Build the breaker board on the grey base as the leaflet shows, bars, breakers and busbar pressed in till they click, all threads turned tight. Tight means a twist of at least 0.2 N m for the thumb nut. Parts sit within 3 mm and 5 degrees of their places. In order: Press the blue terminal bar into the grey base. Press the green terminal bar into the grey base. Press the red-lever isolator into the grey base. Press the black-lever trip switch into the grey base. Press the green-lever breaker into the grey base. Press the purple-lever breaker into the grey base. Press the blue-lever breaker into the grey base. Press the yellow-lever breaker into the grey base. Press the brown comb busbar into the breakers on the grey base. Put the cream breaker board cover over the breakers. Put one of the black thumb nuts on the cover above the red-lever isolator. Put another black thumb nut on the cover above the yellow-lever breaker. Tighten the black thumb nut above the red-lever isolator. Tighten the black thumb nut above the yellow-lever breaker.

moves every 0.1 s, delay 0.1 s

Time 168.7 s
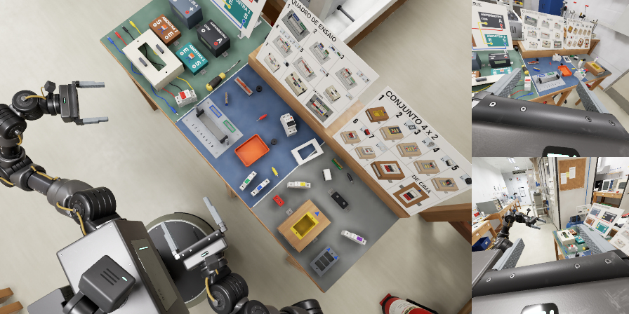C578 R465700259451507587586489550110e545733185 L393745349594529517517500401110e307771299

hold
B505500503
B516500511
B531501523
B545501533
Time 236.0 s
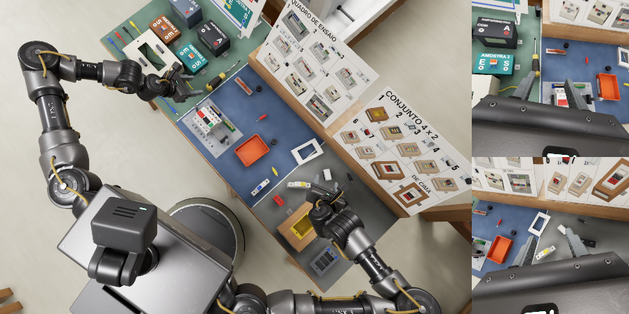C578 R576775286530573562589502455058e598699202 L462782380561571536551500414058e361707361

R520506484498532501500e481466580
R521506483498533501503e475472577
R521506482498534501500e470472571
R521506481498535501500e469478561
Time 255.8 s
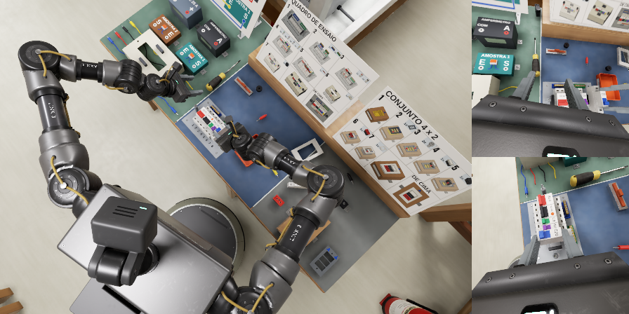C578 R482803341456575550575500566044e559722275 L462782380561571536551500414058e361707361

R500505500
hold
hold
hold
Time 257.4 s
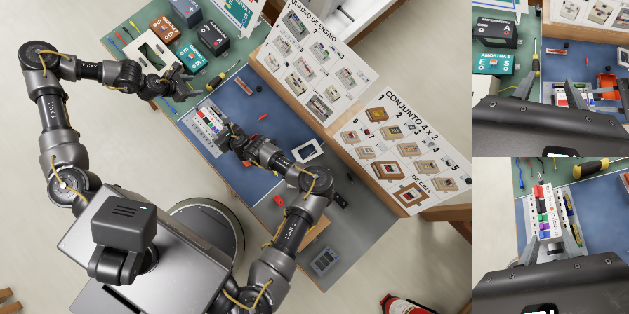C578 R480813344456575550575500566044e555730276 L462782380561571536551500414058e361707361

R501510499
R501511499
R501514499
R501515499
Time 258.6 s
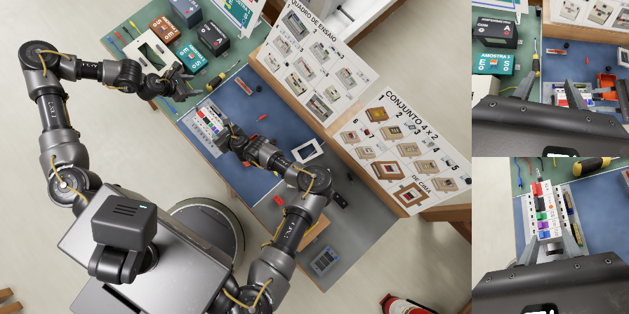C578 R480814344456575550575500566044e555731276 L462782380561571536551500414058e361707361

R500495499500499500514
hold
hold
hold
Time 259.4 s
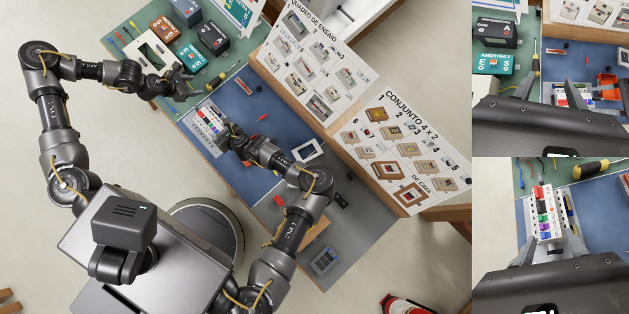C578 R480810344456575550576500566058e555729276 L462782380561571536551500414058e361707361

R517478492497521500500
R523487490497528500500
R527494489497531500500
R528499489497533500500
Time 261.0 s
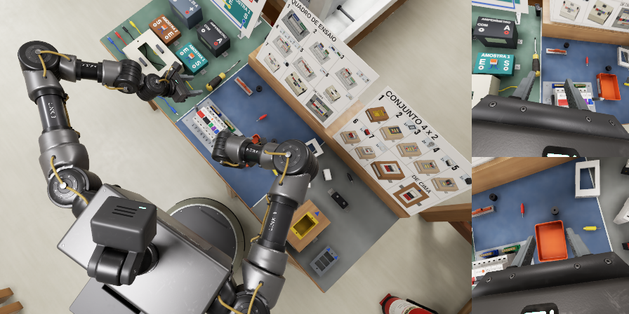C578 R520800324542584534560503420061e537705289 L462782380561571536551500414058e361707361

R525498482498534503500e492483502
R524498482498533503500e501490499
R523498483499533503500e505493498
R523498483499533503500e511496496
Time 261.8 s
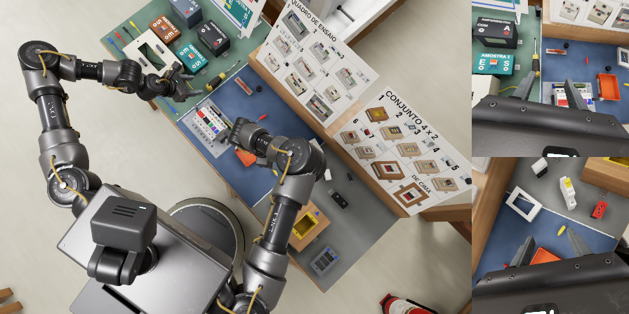C578 R539799309544589487468502405064e540695288 L462782380561571536551500414058e361707361

R521497484501533503500e519495491
R520497485502533503500e522495489
R521498484502533503500e528503486
R520498484502532502500e530505484
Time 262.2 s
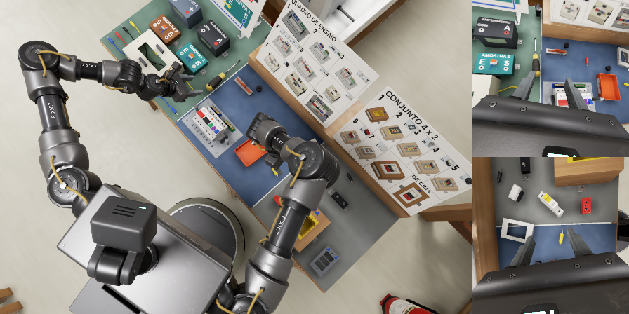C578 R546798304533591474434502425064e546694285 L461782380561571536551500414058e361707361

R521498485502533502500e531505482
R519499486503533502500e531504480
R520498486503533502500
R519499486503532502500
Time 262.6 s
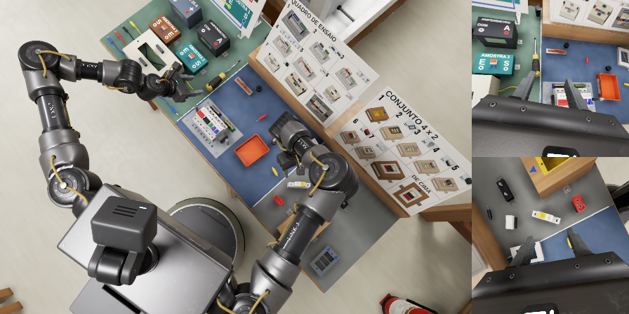C578 R554797298516593466408502462064e558695278 L462782380561571536551500414058e361707361

R519501487502531502500
R515510488502525502500
R511518491502518501500
R505522494501509501500
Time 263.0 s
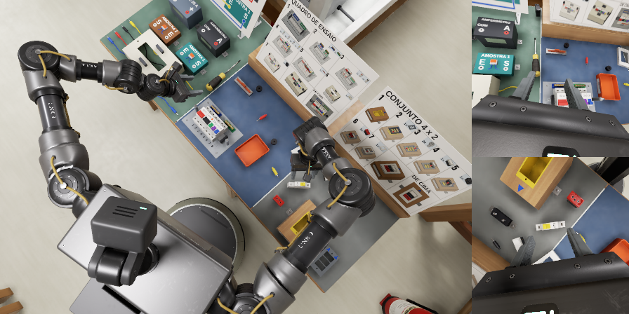C578 R561799293500594465400500499064e570699269 L462782380561571536551500414058e361707361

R501521497
R499514499
R499506500
hold
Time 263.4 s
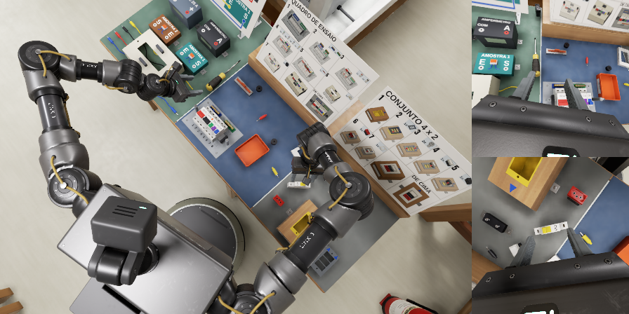C578 R561806292498594466400500505064e571705267 L462782380561571536551500414058e361707361

hold
R500506497
R500512496500501499500
R500517495
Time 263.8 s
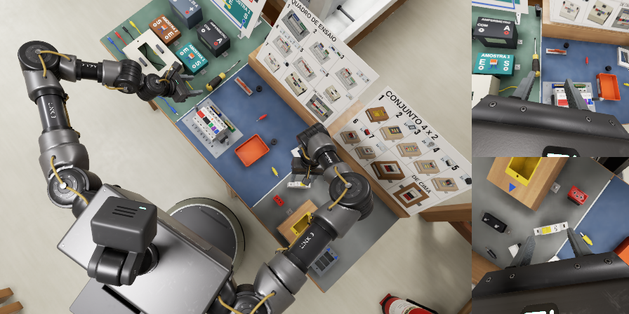C578 R561808291498594466400500505064e571705267 L462782380561571536551500414058e361707361

R500518496
R499519496e498512501
R499518496e497509503
R500511497e499507501
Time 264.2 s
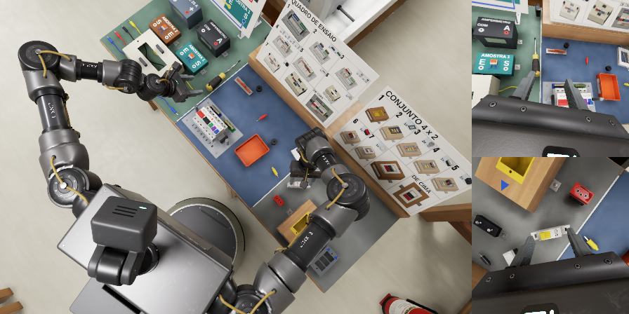C578 R561816290498594466400500506064e571711267 L462782380561571536551500414058e361707361

R500505499e500504500
hold
R500500500500500500468
R500499500
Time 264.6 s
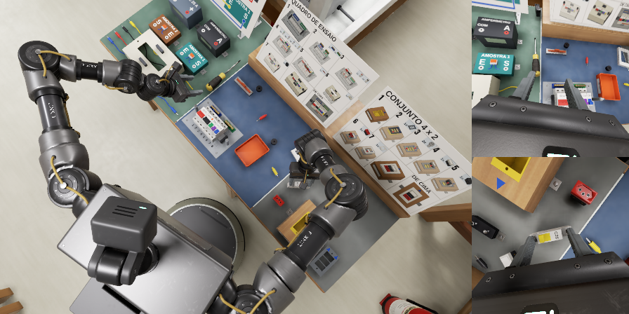C578 R561817289498594466400500506064e571712267 L462782380561571536551500414058e361707361

hold
hold
hold
hold
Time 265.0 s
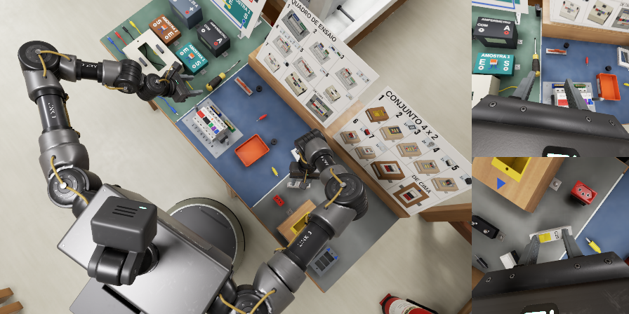C578 R561817290498594466400500506044e571712267 L462782380561571536551500414058e361707361

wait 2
R500486500
R500471500500499500500
R498455502500496500500
R494450503500491500500
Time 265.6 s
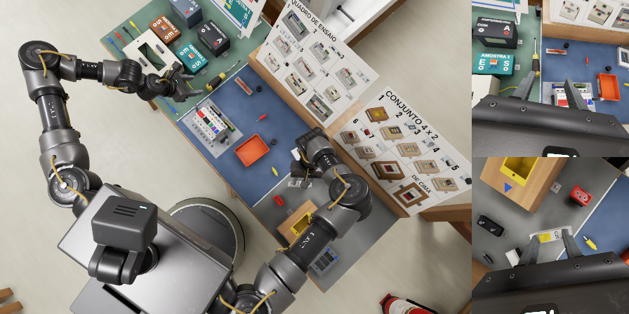C578 R561808290499594466400500504044e572705266 L462782380561571536551500414058e361707361

R489454507500482500500e491463507
R484466510499474500500e482468515
R481480512499469500500e477477519
R481489514499468500500
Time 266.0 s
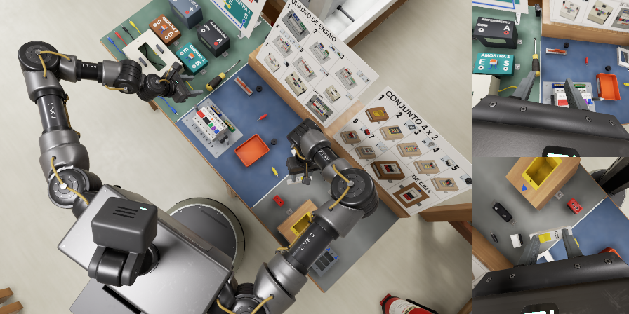C578 R557794293508594467402501478044e570695268 L462782380561571536551500414058e361707361

R481496514499468500500
R482497514500468500500
R481499514500468500500
R481500514500468500500
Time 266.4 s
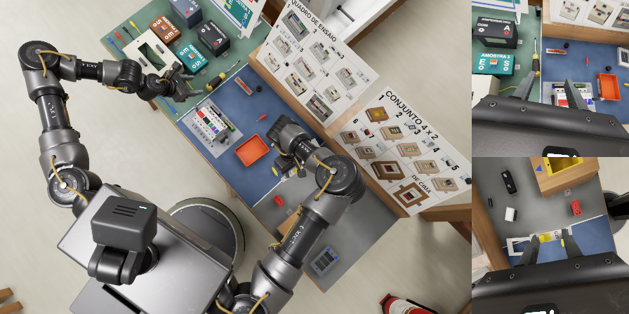C578 R548792299523594474425500434044e558690277 L462782380561571536551500414058e361707361

R480500514500469500500e478492513
R480499515500468500500e480491511
R480499515500468500500e481493510
R480500515500468500500e481493509
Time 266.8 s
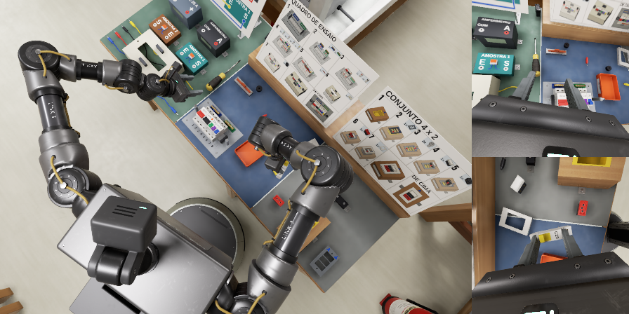C578 R541792304531594484455500411044e552687281 L462782380561571536551500414058e361707361

R480500514500468500500e482493508
R479500514500469500500e483492507
R479499515500469500500
R478500515500468501500e491499504
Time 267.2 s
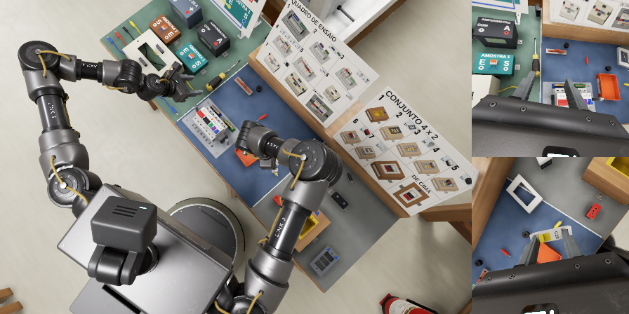C578 R533792310535594499497500400044e545685284 L462782380561571536551500414058e361707361

R478500515500468501500e498505502
R478500515500468500500e498505502
R479500515500469500500e495500502
R478499515500468500500
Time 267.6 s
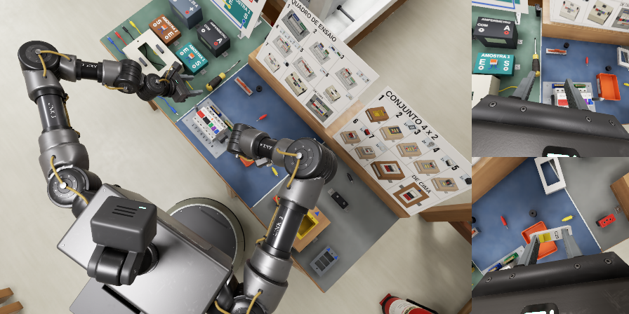C578 R525792316532594513540499409044e542686286 L462782380561571536551500414058e361707361

R477499514501468500500
R476499514501468500500
R477500514500468500500
R477500514500468500500e506507499
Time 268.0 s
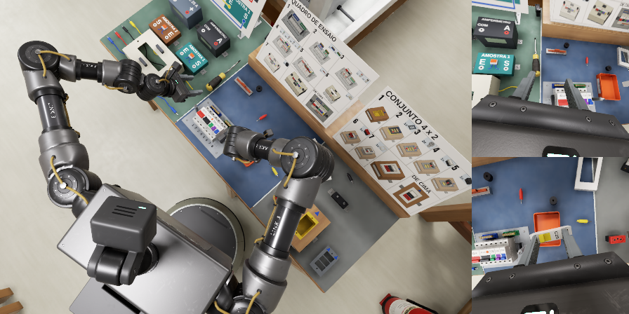C578 R514792323522594527579499439044e540685286 L462782380561571536551500414058e361707361

R477500514500468500500e509508498
R477500513500468501500
R477499513500468500500
R476499512500468500500
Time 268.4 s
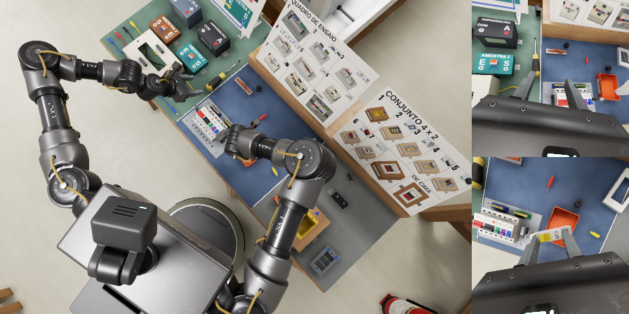C578 R505792328508594533598499478044e542687286 L462782380561571536551500414058e361707361

R475499512500468500500
R476500512500468501500
R476500512500468501500e498500501
R477500512500468500500e495499502
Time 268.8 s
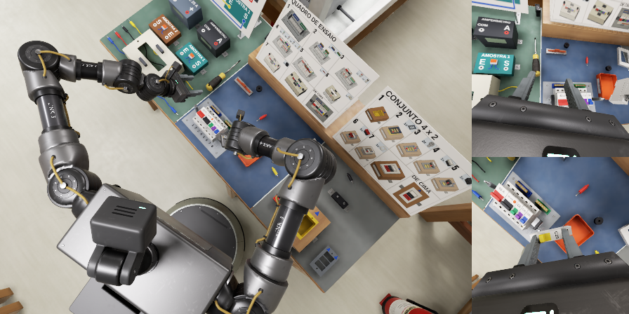C578 R496792333493594533598500522044e542688286 L462782380561571536551500414058e361707361

R476501511500468500500e496507503
R477504510500469500500e498514503
R481510508500474501500e497518504
R487517506501481500500e497522504
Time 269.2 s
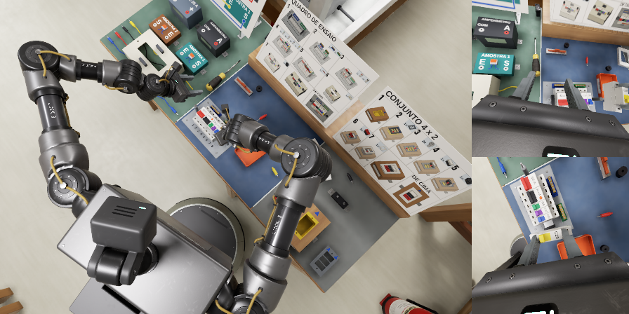C578 R488794337481594528583500556044e541690287 L462782380561571536551500414058e361707361

R493522503501490500500e499527503
R498524501e500528502
R500522500
R500518499
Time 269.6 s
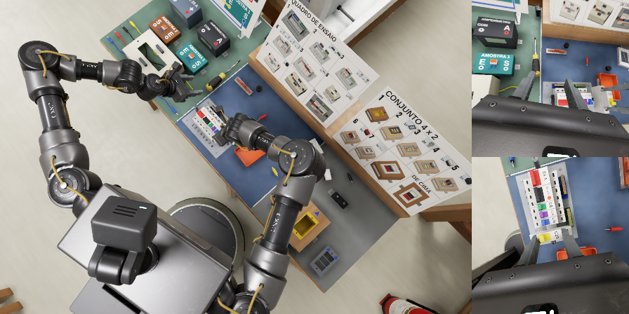C578 R485803339478594526575500566044e540702288 L462782380561570536551500414058e361707361

R500512499500500500500
hold
hold
hold
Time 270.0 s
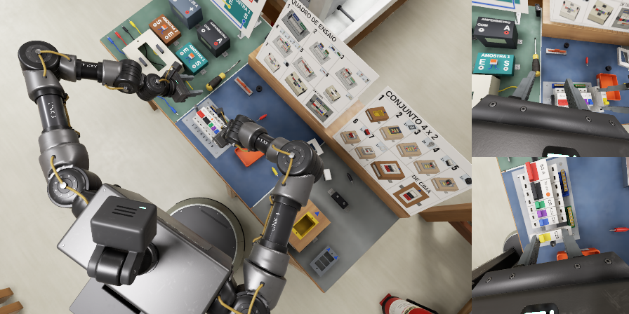C578 R485806338478594526575500566044e539704288 L462782380561571536551500414058e361707361

hold
R497501503
R494502505500500501500e496508502
R494503504e498511501
R497504502e502513499
R500506501
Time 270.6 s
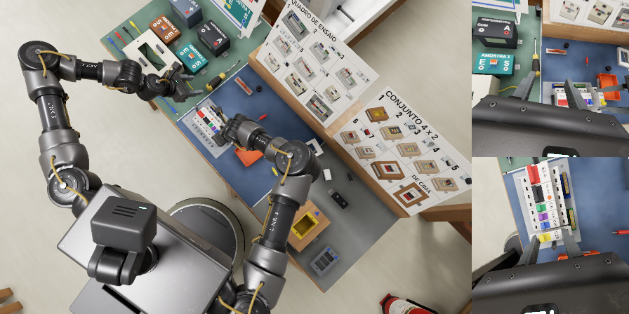C578 R483807340477594526575500566044e538706289 L462782380561571536551500414058e361707361

R501509499
R501510500
R500512499
R500512499
